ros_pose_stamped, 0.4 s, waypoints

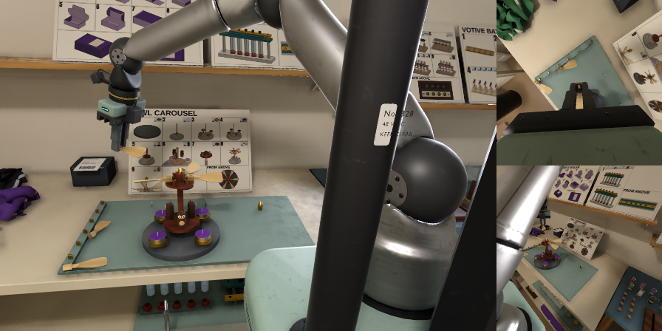R 494 482 1041, 12 22 -97, 86 -50 0, 11. Camera -304 291 1295, 92 -17 -36, -16 -99 4
pose: {position: {x: 0.4943, y: 0.4822, z: 1.0408}, orientation: {x: -0.860, y: -0.495, z: -0.107, w: 0.063}}
gripper: {position: 0.0105}

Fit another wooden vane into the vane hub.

pose: {position: {x: 0.4098, y: 0.3449, z: 1.0369}, orientation: {x: -0.939, y: -0.324, z: -0.107, w: 0.038}}
gripper: {position: 0.0075}
